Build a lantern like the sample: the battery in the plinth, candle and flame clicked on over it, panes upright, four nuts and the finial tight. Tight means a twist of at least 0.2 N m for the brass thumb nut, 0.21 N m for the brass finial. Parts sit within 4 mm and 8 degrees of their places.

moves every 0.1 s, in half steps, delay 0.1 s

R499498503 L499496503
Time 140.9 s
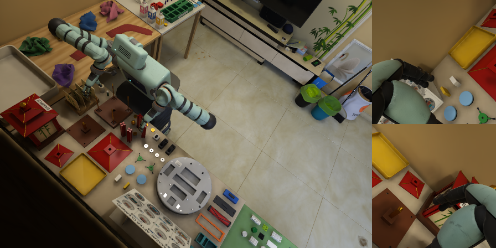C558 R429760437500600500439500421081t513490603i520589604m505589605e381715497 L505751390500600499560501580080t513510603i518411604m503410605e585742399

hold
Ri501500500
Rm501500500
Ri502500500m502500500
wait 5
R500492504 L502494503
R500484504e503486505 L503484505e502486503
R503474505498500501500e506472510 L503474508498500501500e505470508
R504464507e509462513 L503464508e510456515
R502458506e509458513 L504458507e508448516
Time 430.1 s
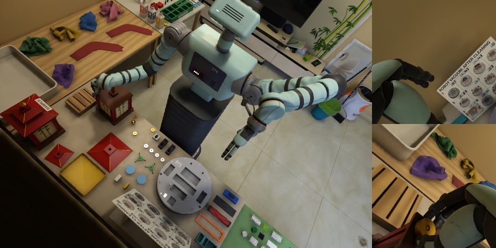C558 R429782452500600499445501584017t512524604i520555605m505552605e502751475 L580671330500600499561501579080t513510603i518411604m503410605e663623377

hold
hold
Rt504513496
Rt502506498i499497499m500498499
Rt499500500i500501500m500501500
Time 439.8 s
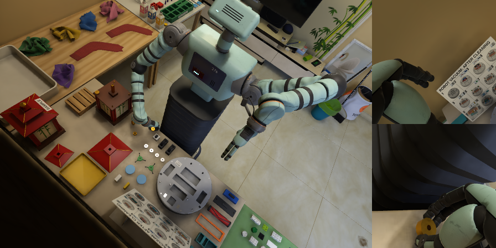C558 R516821422499600500600501509019t513523604i520555605m506555606e484741479 L580671330500600499561501579080t513510603i518411604m503410605e663623377

R462408508499506498500t501511497i499495499m499493497
R450396508502508499500t501512496i499494498
R446390508502510499500t501513496m500493497e447444532
R440390510502510499500
R435392510502510499500
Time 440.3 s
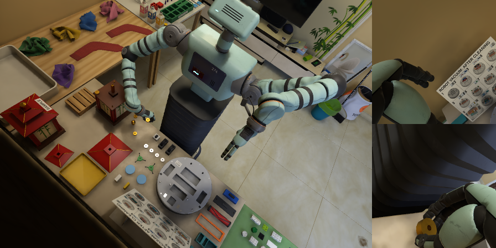C558 R503793424499600500600501502018t513524604i520554605m505554605e469727488 L580671330500600499561501579080t513510603i518411604m503410605e663623377

R427400511501512497500
R414410514499512498500
R401428516500512500500
R389448516502510499500
R387472516502510499500
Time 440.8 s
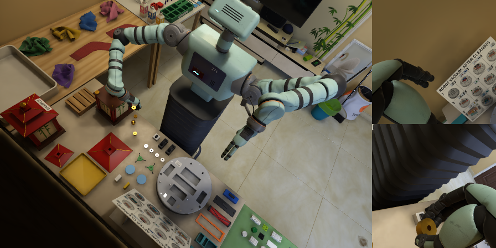C558 R478771428500600500600500491018t513524604i520554605m505554605e459708496 L580671330500600499561501579080t513510603i518411604m503410605e663623377

R391492515500508500500
R407506514500506500500
R429516512501506502500
R453524509
R473528506499502503500
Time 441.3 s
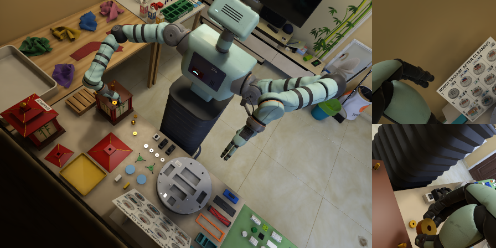C558 R455774431501600500599499485018t513524604i520554605m505554605e458707494 L580671330500600499561501579080t513510603i518411604m503410605e663623377

R489518502
hold
Rt500510497i499496499
Rt499508498i499497499m500495498
hold
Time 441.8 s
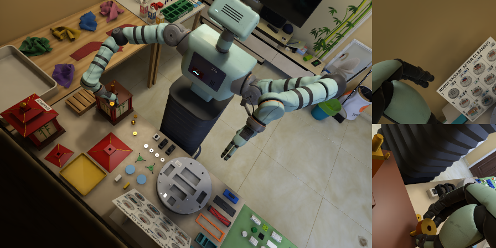C558 R453777431500600500599500484018t513523604i520554605m505554605e459709493 L580671330500600499561501579080t513510603i518411604m503410605e663623377

hold
Rt500509498
R501494502
hold
R503496501
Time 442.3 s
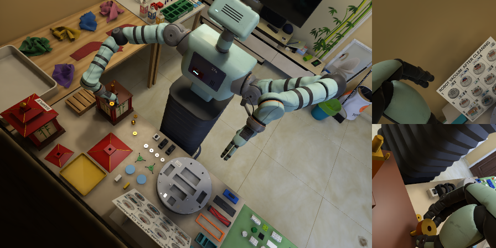C558 R453777431500600500599500484018t513523604i520554605m506554605e459708493 L580671330500600499561501579080t513510603i518411604m503410605e663623377

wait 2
R502498503
R503502505
R503506505
R504508502
R503508501
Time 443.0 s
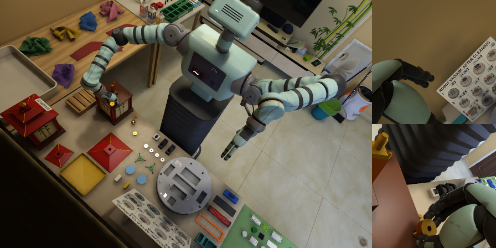C558 R454779432500600500599500484018t513523604i520554605m506554605e459709493 L580671330500600499561501579080t513510603i518411604m503410605e663623377

R501506502
R501506502
R503508501
R503506501
R501502502
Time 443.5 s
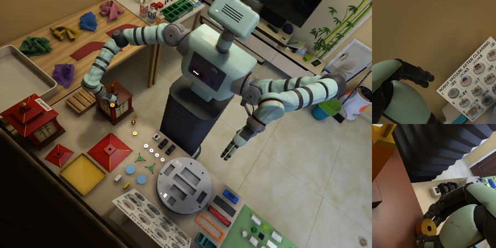C558 R453781432500600500599500484019t512523604i520554605m506554605e460711492 L580671330500600499561501579080t513510603i518411604m503410605e663623377

hold
hold
R504498502500542500500
R504498502500586500500
R504498502500598500500t502511497m499494498
R504498502500600500500t502513497m499493498
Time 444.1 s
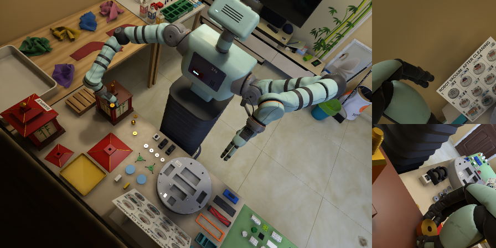C558 R454782432499600501584501446018t512523604i520554604m506554605e462710504 L580671330500600499561501579080t513510603i518411604m503410605e663623377

R503498501498600501500t503514496i500496499m500493497
R503500501498598501500m500492497
R503500501498594501500
R504500500497586499500e519498533
R508500497497586499500e548554538
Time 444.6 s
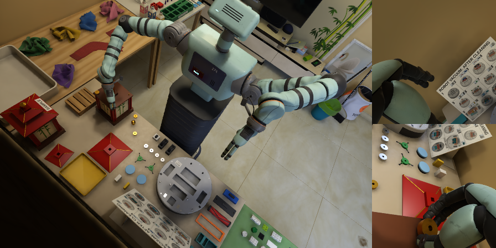C558 R454782432499600502508502400017t513524604i520554604m505555605e466704517 L580671330500600499561501579080t513510603i518411604m503410605e663623377

R506498498499594498500e574596534
R502498499498600501500
R502498499499602503500
R502498499500602504500
R501498497500602504500
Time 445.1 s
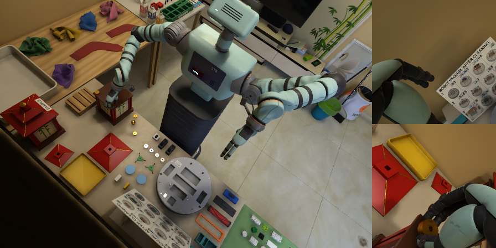C558 R454782431501600500426501433017t513524604i520553604m505555605e488732518 L580671330500600499561501579080t513510603i518411604m503410605e663623377

R501498497501602502500
R499498498501600502500
R502498499501574502500
R502498499501534502500
hold
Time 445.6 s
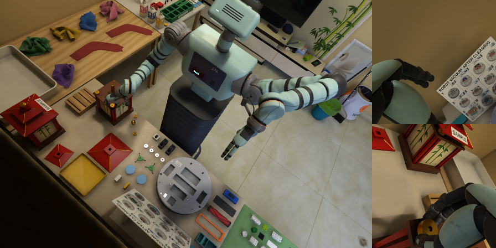C558 R454782431500600500400500507017t513525604i520553604m505555605e507751497 L580671330500600499561501579080t513510603i518411604m503410605e663623377

hold
R500498500502496499500t501508498i499497500m500493498
R500498500502494499500t500502500i500499500m500498500
R499498503500492500500t500499500i500501500m500501500
R499498506498486501500t500499500m500502500e481488529
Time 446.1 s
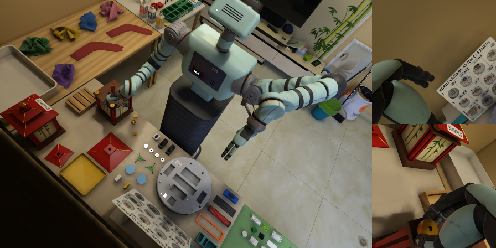C558 R453782431500600501400500505019t513523604i520554605m505555606e506750498 L580671330500600499561501579080t513510603i518411604m503410605e663623377

R498498504498454501500t500499500i500502500m500502500
R499498503500420500500t499498500i500503500m500503500
R500496504500406500500t499495500i500505500m500505500
R500498504499402498500t499495499i500505500
R499498503499400498500t499496500
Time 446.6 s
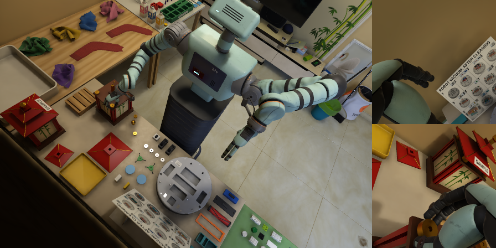C558 R454782431499600501416500446028t513519605i520558605m505560606e488732518 L580671330500600499561501579080t513510603i518411604m503410605e663623377

R500496500499402498500t500498500i500503501
R502496499500404496500
R502496499500406496500
R497494502499414498500
R492492503497422499500
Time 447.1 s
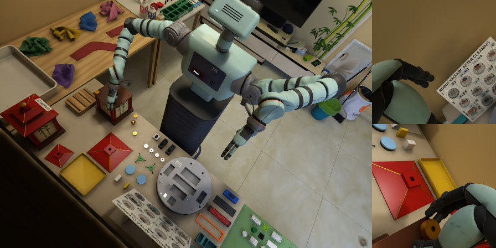C558 R454782432500600502492502400033t513516604i520562606m505562606e466703517 L580671330500600499561501579080t513510603i518411604m503410605e663623377

R496494500499420498500
R502494499499410498500
R503494498499402498500
R503494498499402498500
R502496499499402498500
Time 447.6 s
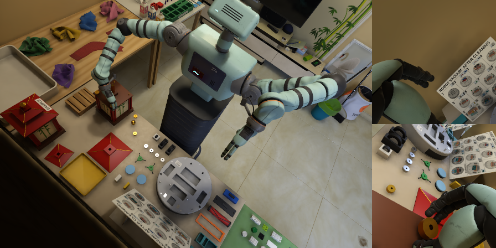C558 R453782432499600500569501427033t513516604i520562606m505562606e462708505 L580671330500600499561501579080t513510603i518411604m503410605e663623377

R502496499502402499500
R502496499502420499500
R502496499502458499500
hold
R501496502501498502500
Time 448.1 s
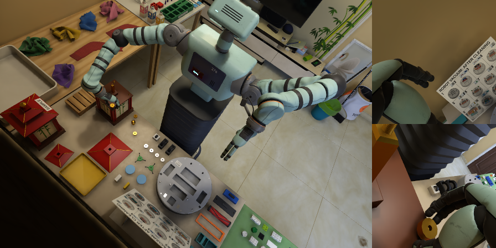C558 R453782432501600500599499483033t513516604i520562606m505562606e459711492 L580671329500600499561501579080t513510603i518411604m503410605e663623377

R501496502
hold
Rt500505500i500493500m500494500
R502498499
R503496498t500505500i500493499m500494499
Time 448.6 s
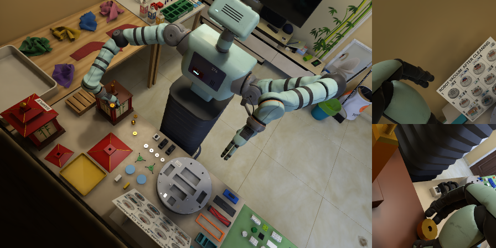C558 R453782432500600500599500484028t513518604i521559606m505559606e459711492 L580671330500600499561501579080t513510603i518411604m503410605e663623377

Rt500504500i499493499m500494499
Rt500504500i499494500m500495500
Rt500499500i499500500m500498500
R501498502500520500500t500505499i499498499m500499499e500492514
R501500502500560500500t501511497i499496498m500497498
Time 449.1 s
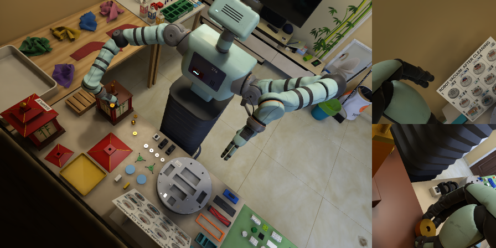C558 R454782431500600500598500481021t513520605i520554606m505554606e459710493 L580671330500600499561501579080t513510603i518411604m503410605e663623377

R501498502498588501500t501515496i499493498m500495498
R502498503498598501500
R502498503500600500500t503513497i499492498m500495498
R502498503500600500500
R502498503498594501500t505512497
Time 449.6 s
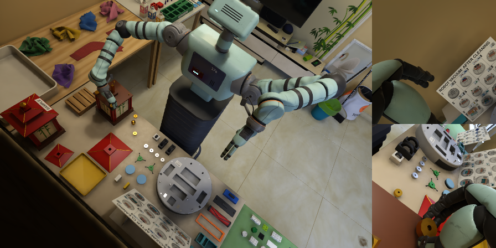C558 R453782431500600502551502414017t511524604i520554605m506553605e463704511 L580671330500600499561501579080t513510603i518411604m503410605e663623377

R504498502498584501500m499494498
R507498500497576499500e516498528
R511498498496578498500e554568544
R507498500497590499500e583614544
R500498504499602503500
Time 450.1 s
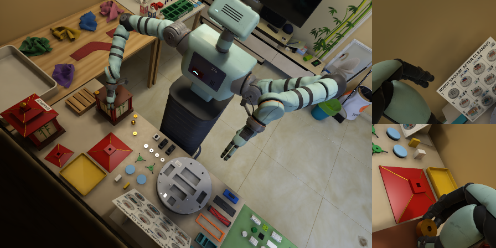C558 R454782431501600501474501403017t511523604i520553605m505552605e473713521 L579671330500600499561501579080t513510603i518411604m503410605e663623377

R500498504500604504500
R501498502499602503500
R500498500501602502500
R500498500501602502500
R499498498501600502500i498491497m500497499
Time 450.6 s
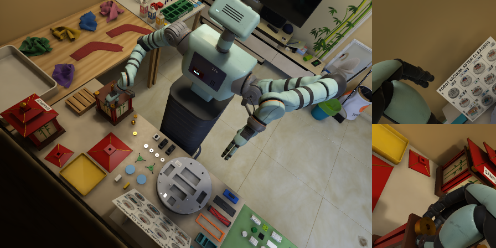C558 R454782432501600500409501458016t513524604i520554606m505551604e492738514 L580671330500600499561501579080t513510603i518411604m503410605e663623377

R500498500503570501500
R502498499504530502500
hold
hold
R498498501500496500500i499493498m500498499
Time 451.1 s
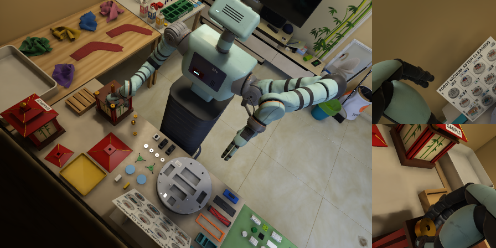C558 R454782432500600500400500508017t512523604i520553605m505551604e506750498 L580671330500600499561501579080t513510603i518411604m503410605e663623377

R500498500500494500500t502506499i500497499m500499500
R502496499500492500500t499500500i500501500m500501500
R501496497500486500500t500499500m500501500
R501498497500454500500t500498500i499501500m500502500e453462556
R502498499500420500500t500498500i500502500m500502500
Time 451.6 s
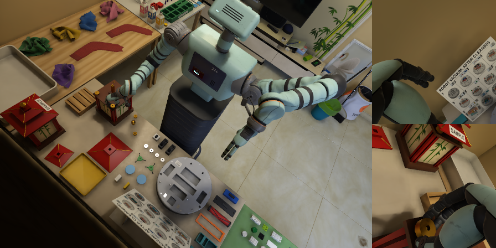C558 R454782431500600500400500496020t512521604i520555606m504553605e500746504 L580671330500600499561501579080t513510603i518411604m503410605e663623377

R503498501499406498500t500496500i500504500m500503500
R501498502499402498500t500494500i500506500m500509500
R501496502499402498500t501496500i500505500m501509500
R503496501498402497500t501499500m501505500
R502496499498402497500
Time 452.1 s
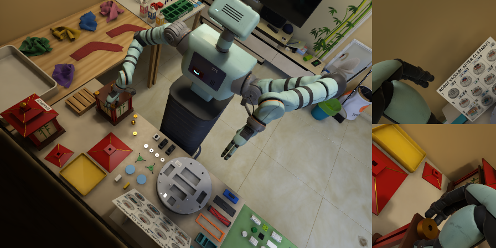C558 R455782431499600501442501419033t512516604i520561606m505562605e477719521 L580671330500600499561501579080t513510603i518411604m503410605e663623377

R500496500498406497500
R497496502499416498500
R492494503500424500500
R494494502499422498500
R502494499498412497500
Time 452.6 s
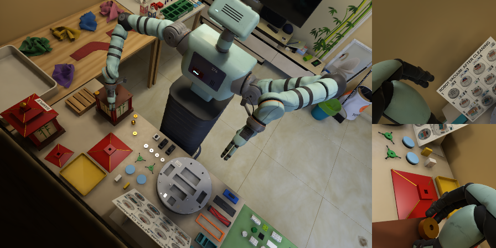C558 R454782431499600502520502402033t513516604i520562606m505562605e463701513 L580671330500600499561501579080t513510603i518411604m503410605e663623377

R503494498499404498500
R504494500499402498500
R503496498499402498500
R501496497502402499500e482514419
R502496499503416501500
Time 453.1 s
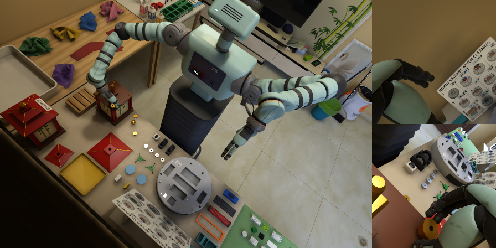C558 R454782431500600499590500456033t513516604i520562606m505562605e460709496 L580671330500600499561501579080t513510603i518411604m503410605e663623377

R502496499503456501500
R502496499500486500500
R504496502
hold
Rt500505500i500495500m500496500
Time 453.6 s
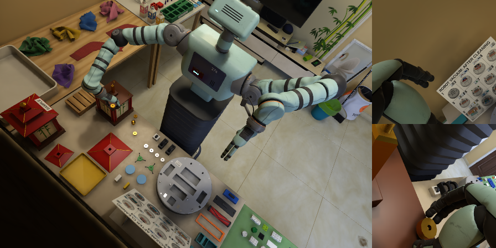C558 R454782431500600499599500484033t513516604i520562606m505562605e459709492 L580671330500600499561501579080t513510603i518411604m503410605e663623377

R502498499t500506500i500494500
R503498498t500506500i500494500m500496500
Rt500505500i500494500m500496500
Rt500499500i500494500m500496500
R503496501m500496501
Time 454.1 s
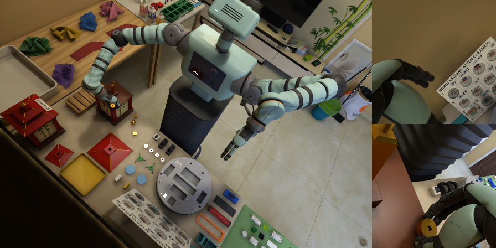C558 R454782431500600500599500484022t513521605i520555606m505557605e459709491 L580671330500600499561501579080t513510603i518411604m503410605e663623377

R503496501500516500500i500499499m500496500
R501498502500556500500m500495500
R501498502500586500500t500501500m500494500
R499498503500596500500t500504499i500498499m500499499
R499498503500600500500t500509498i500496499m500497498e514470570
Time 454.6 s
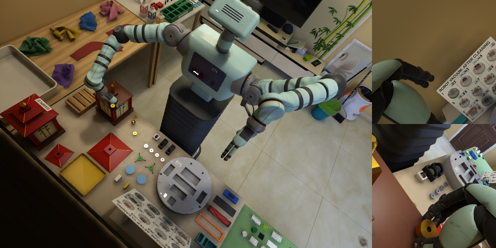C558 R454782431500600501581500441021t513519605i520554605m506553607e461707503 L580671330500600499561501579080t513510603i518411604m503410605e663623377

R499498503498600501500t501513497i499493499m499494497
R499498503499596503500t502514497i499492498m499493497
R500496504498586501500
R506496501497576499500t503511497m500493497e519504533
R509498499499578498500i498491497e555572548
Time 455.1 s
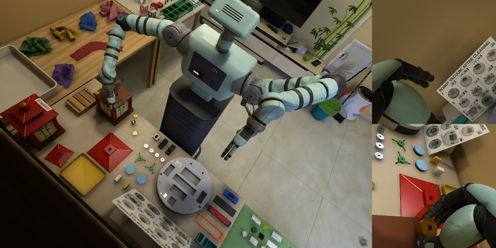C558 R454782431499600501512501401017t512523604i521553606m505553605e462698513 L580671330500600499561501579080t513510603i518411604m503410605e663623377

R506498501498590501500t505512497e580610546
R500496504499600503500
R500496504499602503500
R501496502499602503500
R501496502500602504500
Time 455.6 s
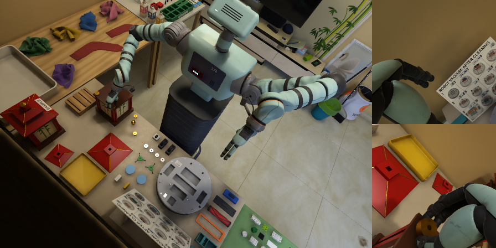C558 R454782431501600500433501425017t512523604i521553605m505552605e481724520 L580671330500600499561501579080t513510603i518411604m503410605e663623377

R500496500502602503500
R500496500501602502500
R503496501501574502500m500496498
R503498501504532502500
hold
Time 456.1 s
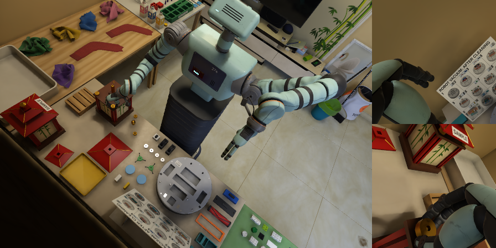C558 R454782431501600499400501506017t513522604i521553605m505551605e505750499 L580671330500600499561501579080t513510603i518411604m503410605e663623377

R500496500501502502500
Rt503508498i498493498m500498500
hold
R500496500500498500500t501504499i499497499m500499499
R500498500500494500500t499500500i501500500m500500499
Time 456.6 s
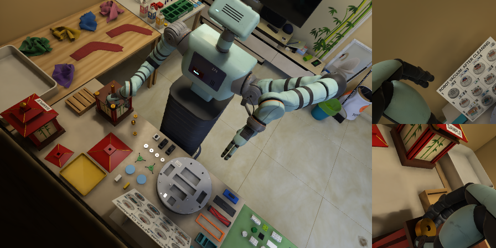C558 R454782431500600500400500508018t513522604i520553605m505552605e505750498 L580671330500600499561501579080t513510603i518411604m503410605e663623377

R500498500500492500500t500499500i501501500m500501500
R500496500500492500500t500499500i500502500m500502500
R500496500500470500500t500498500i500502500m500502500
R500496500500432500500t500497500i500503500m500503500e431440582
R499498503499408498500t500495500i500507500m500509500
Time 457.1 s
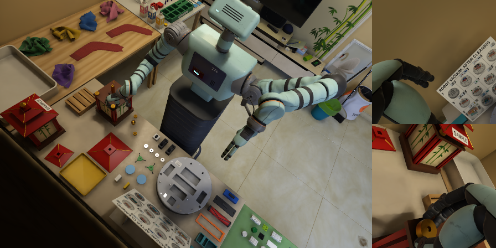C558 R454782431500600501400500494022t512520604i521555605m505554605e501747502 L580671330500600499561501579080t513510603i518411604m503410605e663623377

R500498504499402498500t500497500
R502498503499402498500i499504500m500505500
R501498502498402497500
R502496499498402497500
R502496499499404498500
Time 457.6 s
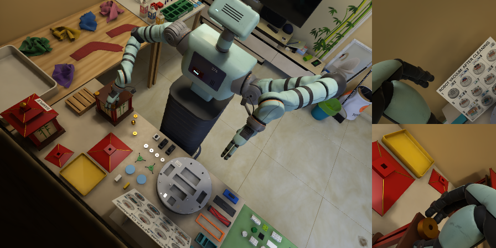C558 R455782431500600501451501413033t512516604i520562605m505562605e474714520 L580671330500600499561501579080t513510603i518411604m503410605e663623377

R498494501499412498500
R493494504499422498500
R492494503500428500500
R498494501499420498500
R503494501498408497500
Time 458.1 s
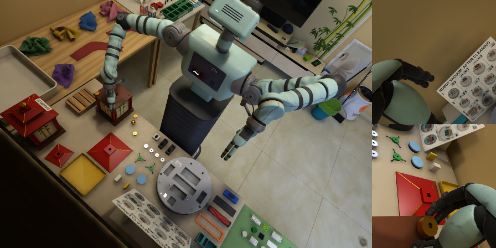C558 R454782431499600501528502404033t512516604i520562605m505562605e462701511 L580671330500600499561501579080t513510603i518411604m503410605e663623377

R503494501499404498500
R502496499500402500500
R502498499502402499500
R502496499502404499500e483512421
R501496497503436501500
